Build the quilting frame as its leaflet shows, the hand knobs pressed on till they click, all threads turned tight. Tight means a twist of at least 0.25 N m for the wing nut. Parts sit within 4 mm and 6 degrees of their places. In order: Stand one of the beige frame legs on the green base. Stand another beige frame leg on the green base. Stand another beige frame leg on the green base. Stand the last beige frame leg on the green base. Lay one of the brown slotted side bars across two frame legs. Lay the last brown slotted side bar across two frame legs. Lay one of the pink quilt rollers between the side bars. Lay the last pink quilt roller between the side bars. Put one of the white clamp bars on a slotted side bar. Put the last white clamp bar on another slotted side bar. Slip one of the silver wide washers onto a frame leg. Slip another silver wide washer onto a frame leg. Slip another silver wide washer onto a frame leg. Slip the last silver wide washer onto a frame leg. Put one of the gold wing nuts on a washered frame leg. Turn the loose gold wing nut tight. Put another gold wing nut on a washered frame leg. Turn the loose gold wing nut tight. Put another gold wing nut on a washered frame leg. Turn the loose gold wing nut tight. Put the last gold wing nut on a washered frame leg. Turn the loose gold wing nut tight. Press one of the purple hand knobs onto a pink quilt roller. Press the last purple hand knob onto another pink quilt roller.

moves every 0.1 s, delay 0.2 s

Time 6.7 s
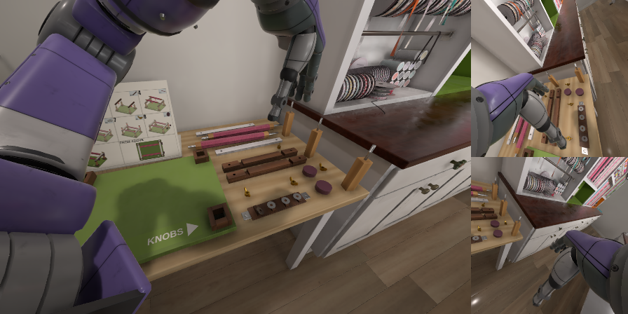C538 R586522258500600500565500576096t515488623i521606624m504606625r487607622e604508180 L523523316500600500435500424096t515512623i521394624m504394625r487393622e442504324 E540538

hold
R500498500 L500498500
R500493500e502501505 L500493499e505501503
R499487499e503498509 L499487499e508500504
R499482500e502493509 L500482500e509495504
R500477500e501489509 L500477500e509490502
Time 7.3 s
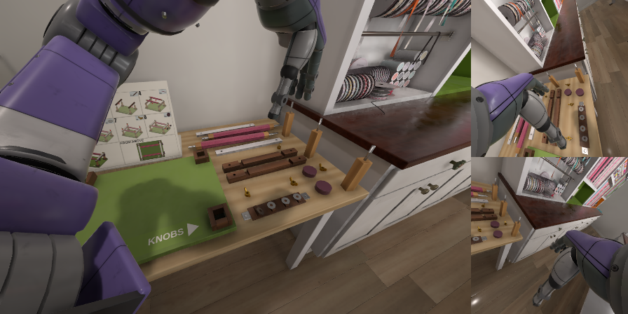C538 R586522258500600500565500576096t515488623i521606624m504606625r487607622e604509181 L523522316500600500435500424096t515512623i521394624m504394625r487393622e443506325 E540538

R500474500e500487510 L500474500e509488501
R500476500e500487508 L500476500501500500500e507487500
R500481500500500499500e500488504 L500481500e504488500
R500483500e500488503 L500483499e503488500
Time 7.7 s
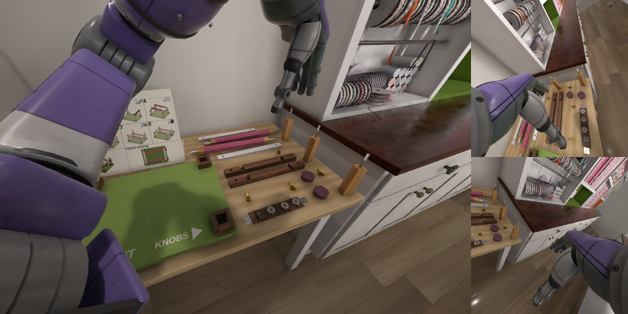C538 R587519260500600500565500576096t515488623i521606624m504606625r487607622e606512188 L524520318500600500435500424096t515512623i521394624m504394625r487393622e449509327 E540538

R500482500e499486502 L500482500e503486500
R500480500e499485503 L500481500e503486500
R500480500e499485503 L500480500e503485499
R500482500e499486502 L500482500e502486499
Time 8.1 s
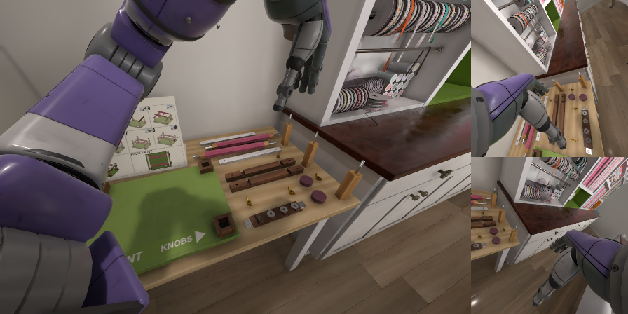C538 R589519261501600500565499576096t515488623i521606624m504606625r487607622e607514190 L525520319500600501435501424096t515512623i521394624m504394625r487393622e451511329 E540538

R500485500e499488501 L500484500e501487500
R500482500e499486502 L500482500e503486499
R500480500e499485503 L500480500e503486499
R500482500e499486503 L500482500e503487499
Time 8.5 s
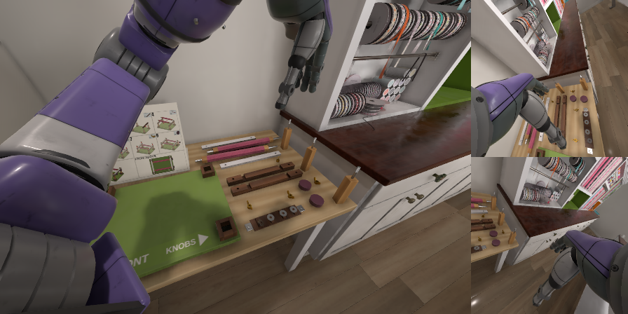C538 R590519262501600500565499576096t515488623i521606624m504606625r487607622e607515192 L526519320500600501435501424096t515512623i521394624m504394625r487393622e454513329 E540538

R499483500e499486502 L500482500e502486499
R500481500e499485502 L500481500e502485499
R500478500e498483502 L500479500e502484499
R500478500e498482502 L500478500e503483498
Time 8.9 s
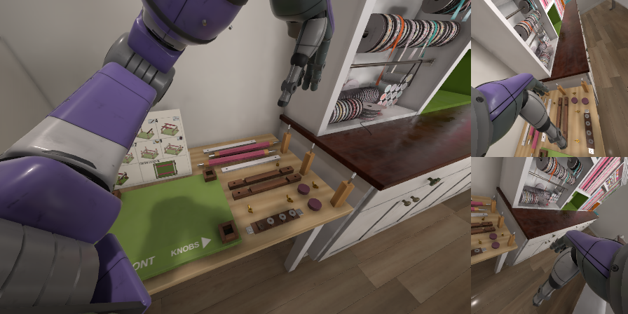C538 R591519263501600500565499576096t515488623i521606624m504606625r487607622e608517195 L527520321500600501435501424096t515512623i521394624m504394625r487393622e456515330 E540538

R500481500e498484501 L501481500e502484498
R501486501e497487500 L501486501e501487498
R501493501500500501500e499494501 L501493501e501497499
R501499501e500500503 L501499501499500500500e503502499
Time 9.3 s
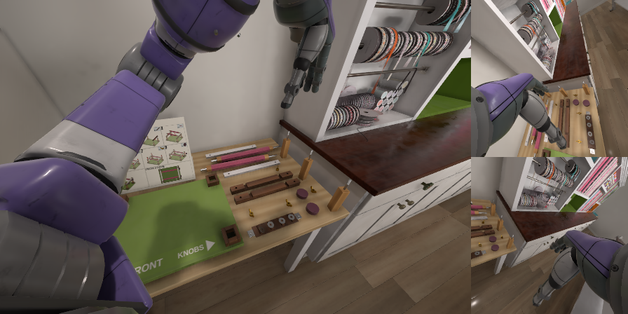C538 R593522266501600500565499576096t515488623i521606624m504606625r487607622e609521198 L529522324500600501435501424096t515512623i521394624m504394625r487393622e459519332 E540538

Le503505501
hold
hold
hold
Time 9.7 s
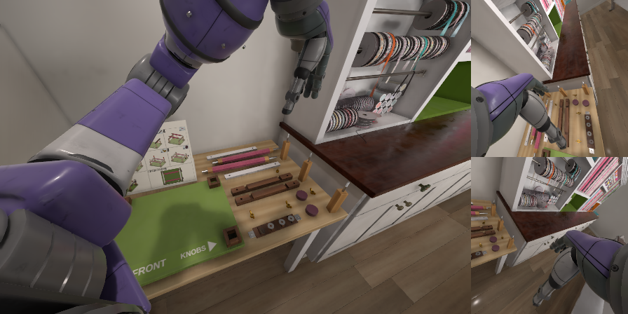C538 R594523267500600500565500576096t515488623i521606624m504606625r487607622e609523199 L530524325500600499435500424096t515512623i521394624m504394625r487393622e460521332 E540538

B500499501
B501497507
B503493517
B504487529
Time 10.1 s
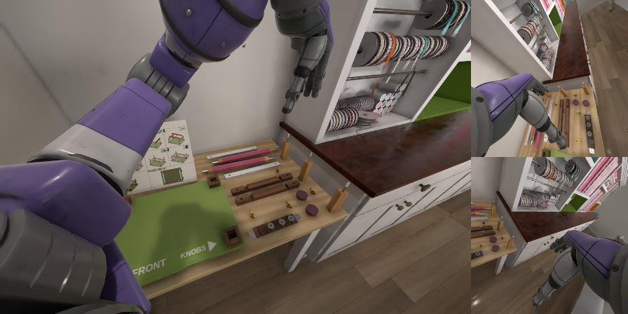C538 R594523267500600500565500576096t515488623i521606624m504606625r487607622e609523199 L530523325500600500435500424096t515512623i521394624m504394625r487393622e461521332 E540538

B506482540
B508478551
B510474560
B511471567
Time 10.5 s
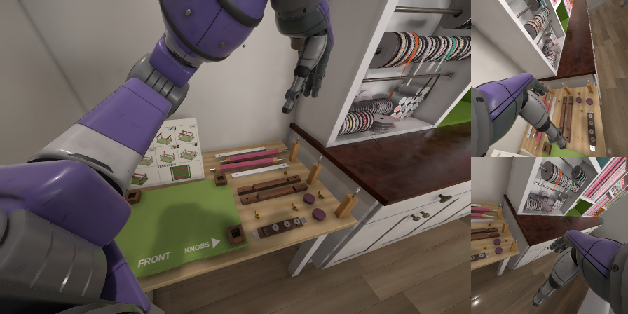C538 R594523267500600500565500576096t515488623i521606624m504606625r487607622e608523197 L530523325500600500435500424096t515512623i521394624m504394625r487393622e462521333 E540538

B512468573
B513466580
B514465583
B514464584
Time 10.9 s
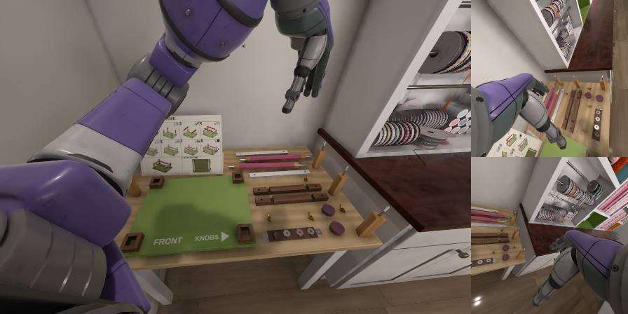C538 R594523267500600500565500576096t515488623i521606624m504606625r487607622e607523196 L530523325500600500435500424096t515512623i521394624m504394625r487393622e462521334 E540538

B514464583
B514465580
B513467577
R500500501 B512470571
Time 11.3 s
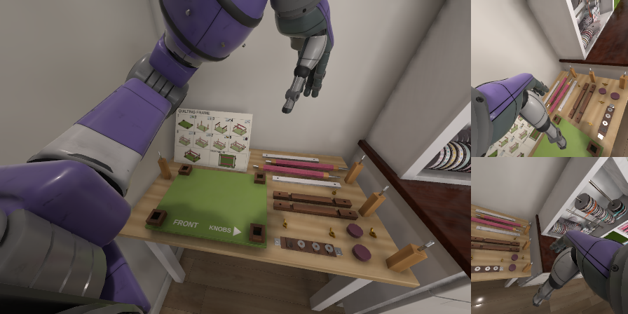C538 R594523267500600500565500576096t515488623i521606624m504606625r487607622e607523196 L530523325500600500435500424096t515512623i521394624m504394625r487393622e462521334 E540538

B511472566
B510474560
B508478550
B506483539
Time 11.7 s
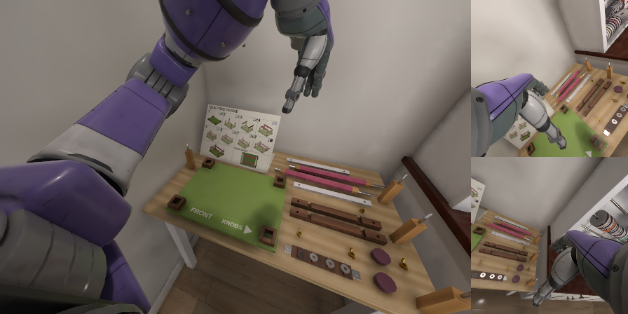C538 R593523267500600500565500576096t515488623i521606624m504606625r487607622e608523197 L530523325500600500435500424096t515512623i521394624m504394625r487393622e462521333 E540538

B504488529
B502493517
hold
hold
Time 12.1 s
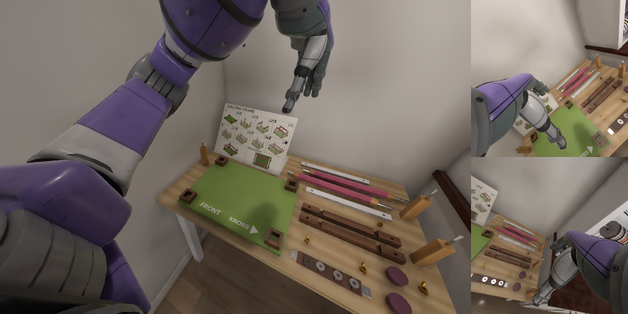C538 R593523267500600500565500576096t515488623i521606624m504606625r487607622e609522199 L530523325500600500435500424096t515512623i521394624m504394625r487393622e461521333 E540538

hold
hold
hold
hold
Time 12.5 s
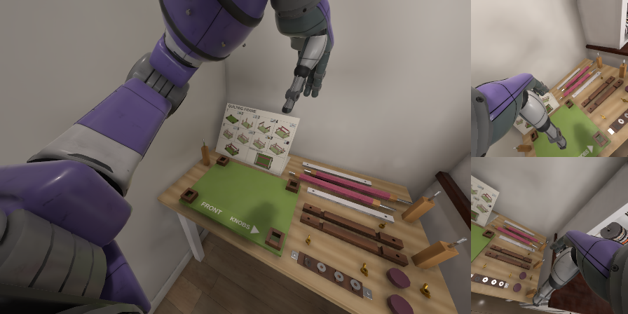C538 R593523267500600500565500576096t515488623i521606624m504606625r487607622e609523199 L530523325500600500435500424096t515512623i521394624m504394625r487393622e461521332 E540538

hold
Ri501500500r500487501
Ri502500500m501500500r500460494
Ri502500500m502500500r502440468
Rm502500500r503452451
Rr503479455
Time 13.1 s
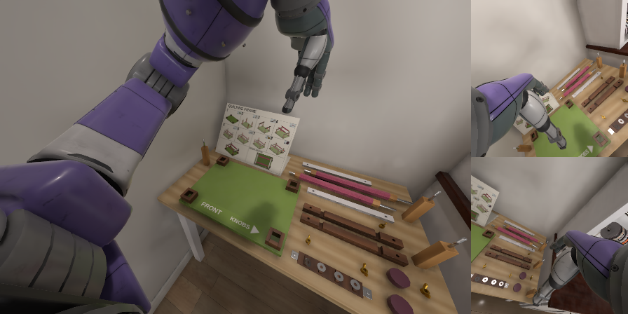C538 R593523267500600500565500576096t515488623i522605624m504606625r487587622e609523199 L530523325500600500435500424096t515512623i521394624m504394625r487393622e461521332 E540538

hold
Rr500500492
Rt500501500i500497501m500499500r500500498
R505509498t500506501i500490501m500493500e501502489 L498509502499500502500e492500500
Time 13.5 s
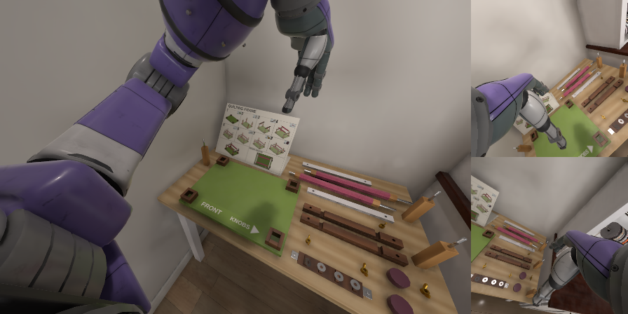C538 R594523267500600500565500576096t515488623i523606624m506606625r490540568e609523199 L530523325500600500435500424096t515512623i521394624m504394625r487393622e460521332 E540538

R513522496500501500500t500511501i500486501m500488500e502504473 L495523504499501505500e483501500
R521535493t500515501i501488500m500488500e501509461 L490541506498503509500e471501500
R525542490500502500500t500512500i501490500m500488500e500516460 L485555507496504512500e467501498
R527546490t500505500i500496500m500490500e498521462 L480562506494504514500e470506498
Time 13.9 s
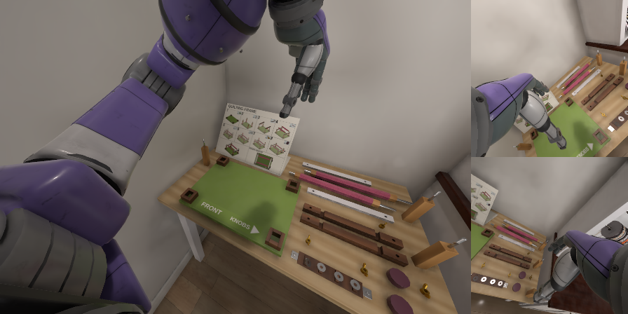C538 R597529266500600500565500576083t515497624i523593626m506597625r490540567e610524190 L528530326495600499434496425096t515512623i521394624m504394625r487393622e454521332 E540538

R527548490500502500500t500505500i500497500m500495500 L477564503494504514500e477518499
R528548490i500499500m501500500r500500499 L475565499494504514500e481523499
R528548490500502500500t500511500i500496500m500498500r500500498 L473564496494504514500e484522498
R528546490t500501500i500499500m500498500r500499500 L471560493493505514500
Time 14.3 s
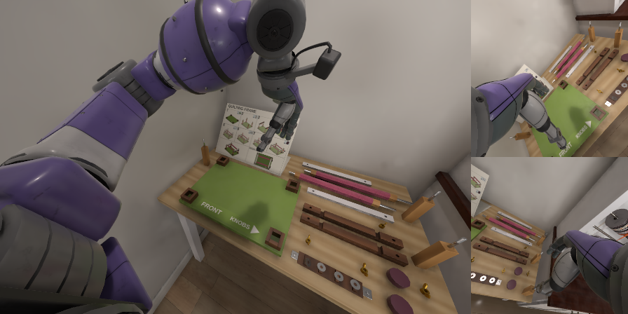C538 R607545262500600500567500574066t515506624i524586626m506586625r490540567e609531179 L521552327478597493433480429096t515512623i521394624m504394625r487393622e446524332 E540538

R527547490500502500500r500500501 L468560490492505514500
R524541492r500500501 L466558487492504514500
R519532494500502500500 L465556484492504513500
R512519496 L463554481491504513500
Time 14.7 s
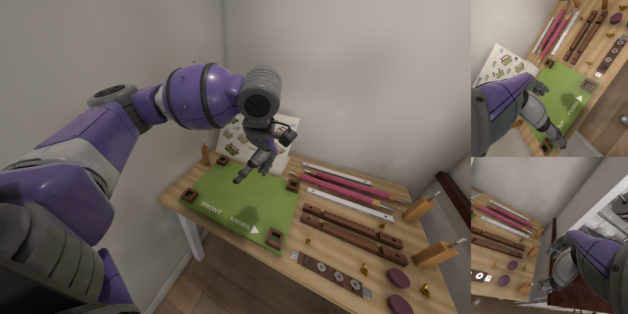C538 R618565258500600500569500573059t515510624i524584626m506585625r490540566e606537167 L508577324458590486434459436096t515512623i521394624m504394625r487393622e438534331 E540538

R505508498 L461553478491504513500
L460550476490503512500
L459550474489503512500
R499500500 L459548473489501512500
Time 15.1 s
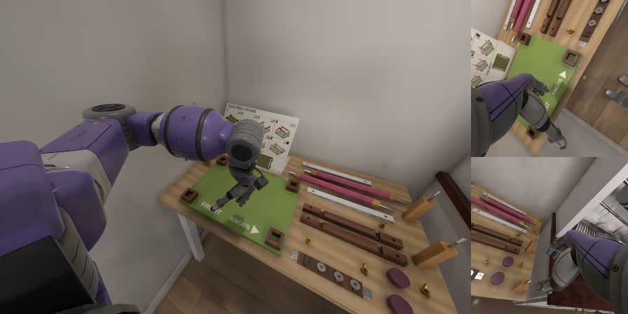C538 R623574256500600500570500572061t515509624i524585626m506585625r490540566e605539164 L492599317441578478441440446096t515512623i521394624m504394625r487393622e432542328 E540538

L459546472490499511500
L458546470490497510500
L458546470490495509500
L460546471490492509500
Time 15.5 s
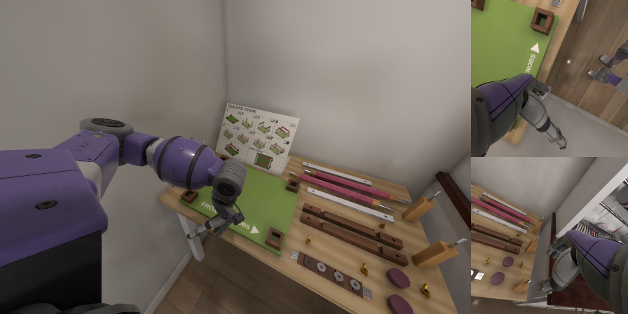C538 R623574256500600500570500572061t515509624i524585626m506585625r490540566e605539164 L472621303428561467453422459096t515512623i521394624m504394625r487393622e424550323 E540538

L460547471492490509500
L460549472494487508500e495513493
L460550473496484508500
L460551474498482508500
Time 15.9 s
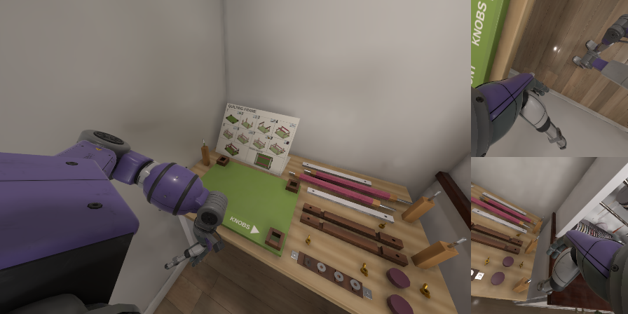C538 R623574256500600500570500572061t515509624i524585626m506585625r490540566e605539164 L455640290425545451469412465096t515512623i521394624m504394625r487393622e421556320 E540538

L460552474499480508500
L461551475501479508500
L460551474503478509500
L462549473505478509500
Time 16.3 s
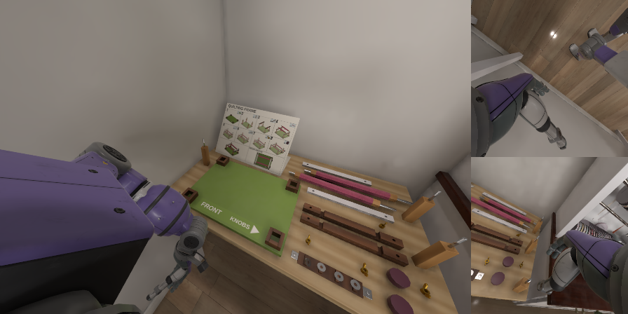C538 R623574256500600500570500572061t515509624i524585626m506585625r490540566e605539164 L441658280434536434487408464096t515512623i521394624m504394625r487393622e420562317 E540538

L461550470506476510500
L462548467507476511500
L464546464507477511500e505532476
L465545458507477512500
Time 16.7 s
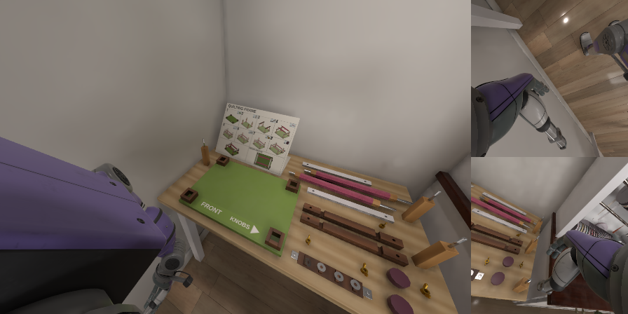C538 R623574256500600500570500572061t515509624i524585626m506585625r490540566e605539164 L426679268454531417513410459096t515512623i521394624m504394625r487393622e420573310 E540538

L469542455507477512500
L474538450506478512500
L479534446506479512500
L485530442506480512500
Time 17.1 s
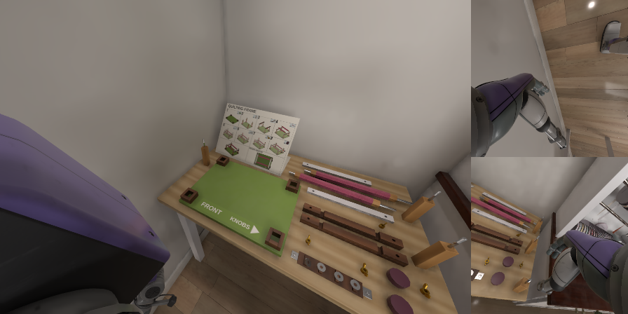C538 R623574256500600500570500572061t515509624i524585626m506585625r490540566e605539164 L411700248482533407545419462096t515512623i521394624m504394625r487393622e423591293 E540538

L490526439505481512500
L496520445504484511500
L500512458503489508500
L501507474502494505500
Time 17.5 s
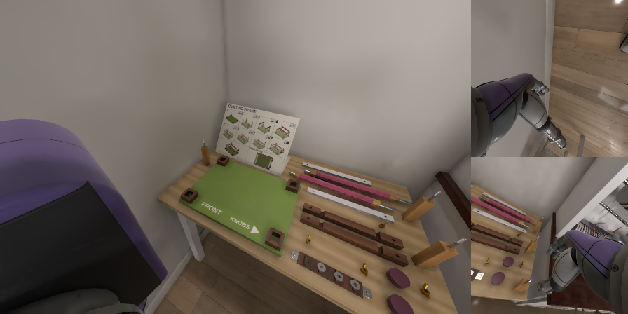C538 R623574256500600500570500572061t515509624i524585626m506585625r490540566e605539164 L407711227501537407565429473096t515512623i521394624m504394625r487393622e425601276 E540538

L500503490501498502500
hold
hold
hold
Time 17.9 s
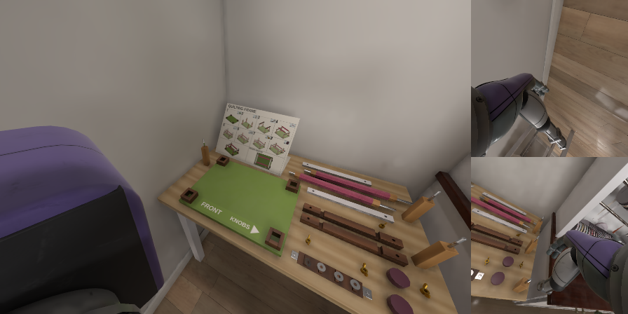C538 R623574256500600500570500572061t515509624i524585626m506585625r490540566e605539164 L407714214508539408574436479096t515512623i521394624m504394625r487393622e428605264 E540538

hold
hold
L500501501
hold
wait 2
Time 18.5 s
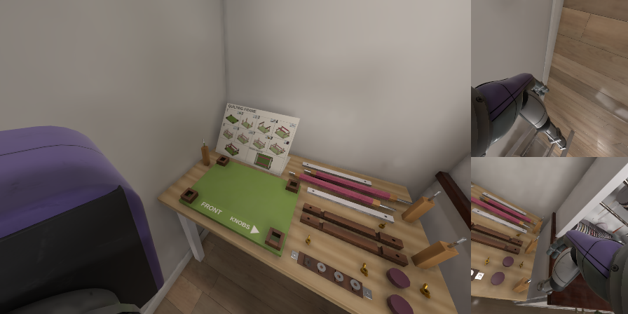C538 R623574256500600500570500572061t515509624i524585626m506585625r490540566e605539164 L407714215508540409574436478096t515512623i521394624m504394625r487393622e429605264 E540538

E488504
E462513
E430524
E407532
E405533
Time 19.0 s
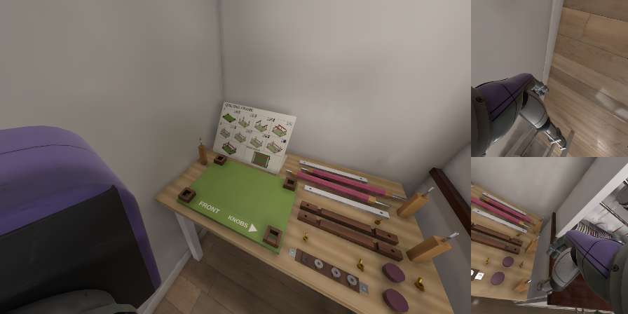C538 R622574261500600500567500574061t515509624i524585626m506585625r490540566e607538168 L407714211512540409574436482096t515512623i521394624m504394625r487393622e427605261 E538539

E426526
hold
hold
hold
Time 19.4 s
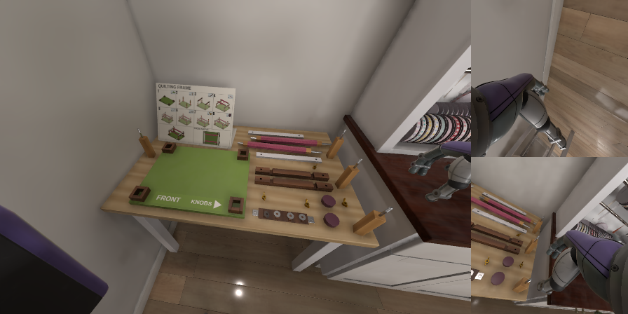C546 R600571308500600500533500594061t515509624i524585626m506585625r490540566e622535216 L421711179546540420576436512096t515512623i521394624m504394625r487393622e420602233 E515546

hold
hold
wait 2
R501514500
R501530499
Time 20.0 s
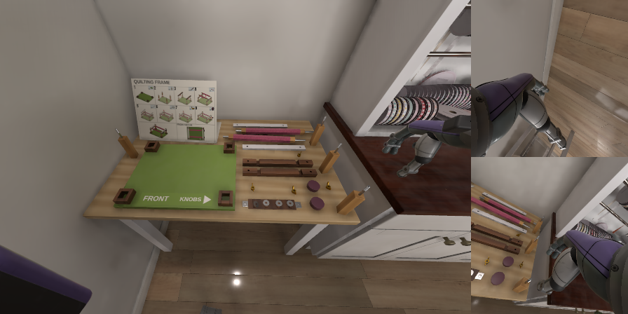C547 R596571312500600500529500596061t515509624i524585626m506585625r490540566e622535222 L423711176549540422575436515096t515512623i521394624m504394625r487393622e420601230 E513547

R502543499500499500500
R502544499
R501538499
R501527499
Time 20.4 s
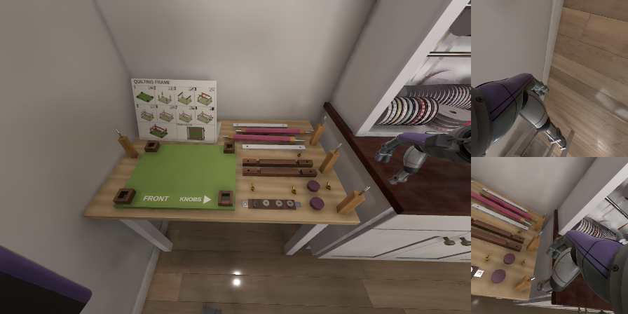C547 R597583312500600499528501596061t515509624i524585626m506585625r490540566e622538220 L423711176549540422575436515096t515512623i521394624m504394625r487393622e420601230 E513547

R500515499
hold
R500500500
hold
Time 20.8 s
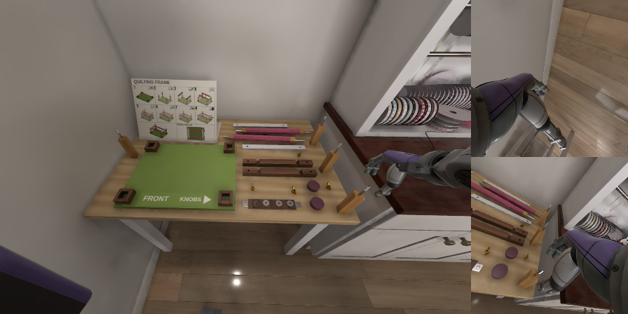C547 R597593312500600500528500596061t515509624i524585626m506585625r490540566e622540219 L423711176549540422575436515096t515512623i521394624m504394625r487393622e420601230 E513547

hold
R500511501t500505500i500496500m500495500
R500523501500499500500
R500534501t500505500i500495500m500495500
R500536501t500504500i500495500m500495500
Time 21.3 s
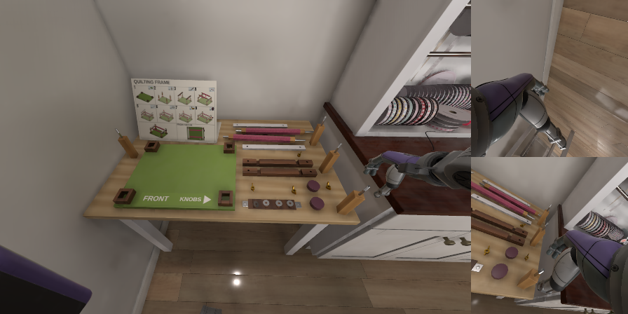C547 R597596312500600500528500596056t515511624i524583626m506582625r490540566e622542220 L423711176549540422575436515096t515512623i521394624m504394625r487393622e420601230 E513547

R500533500t500504500i500495500m500495500
R500528500t500504500i500495500m500495500
R500520500t500504500i500494500m500495500
R501512500t500504500i500494500m500495500
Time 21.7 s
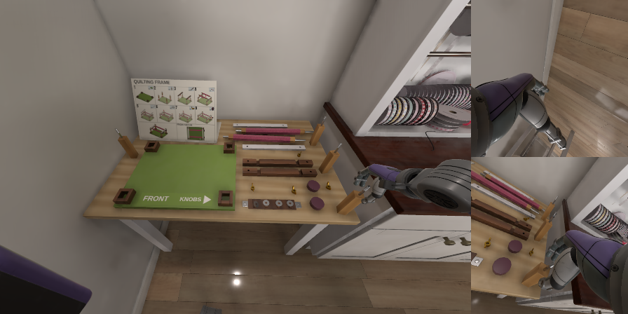C547 R597608312500600500528501596046t515516624i524577626m506576625r490540566e621545220 L423711176549540422575436515096t515512623i521394624m504394625r487393622e420601230 E513547

R500505500t500504500i500494500m500495500
Rt500504500i500494500m500495500
Rt500505500i500494500m500495500
R500500500t500505500i500494500m500495500
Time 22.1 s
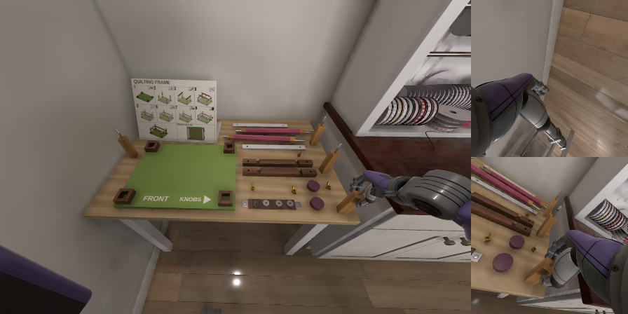C547 R597614312500600500527500596034t515520624i524570626m506570625r490540566e620547221 L423711176549540422575436515096t515512623i521394624m504394625r487393622e420601230 E513547

Rt500505500i500494500m500495500
Rt499500500i500499500m500495500
Rt500505499i499496499m500498499
Rt501513497i499494498m500497498r500500497
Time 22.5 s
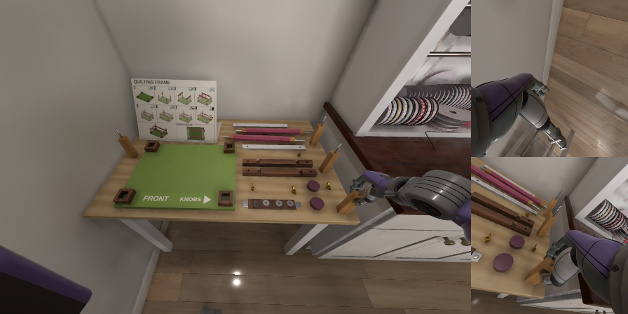C547 R597614312500600500527500596025t515524625i524564626m506564626r490540566e620548221 L423711176549540422575436515096t515512623i521394624m504394625r487393622e420601230 E513547

Rt502520495i499491497m500494497
Ri499490497m500493497r500500497
Rt502519495i498489497m499491497r500500497
Rr500500497
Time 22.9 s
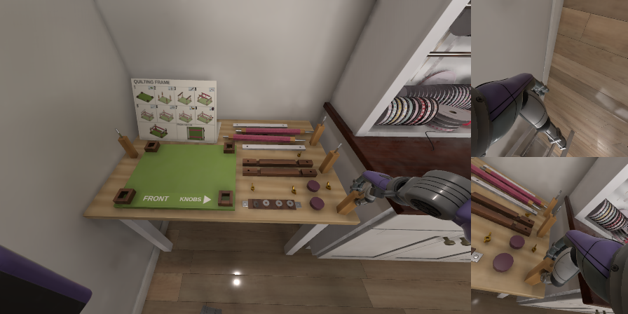C547 R597614312500600500528500596023t515525624i524563626m507564625r490540564e620548221 L423711176549540422575436515096t515512623i521394624m504394625r487393622e420601230 E513547

R500498500r500500497
R499486500r500500497
R496473501
R484466502501499500500r500501498
